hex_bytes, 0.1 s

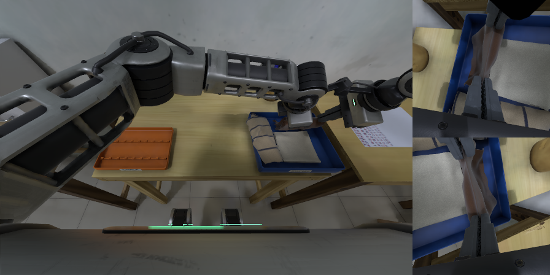R 380 334 302, -9 92 38, 0 -38 93, 3. L 282 335 303, 44 83 34, 0 38 -93, 3. Base. Head 0 56. Camera 446, 0 83 56, 100 0 0

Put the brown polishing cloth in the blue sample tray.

8007B580D800800800FFF7F885980E800800800FA2800800800800800
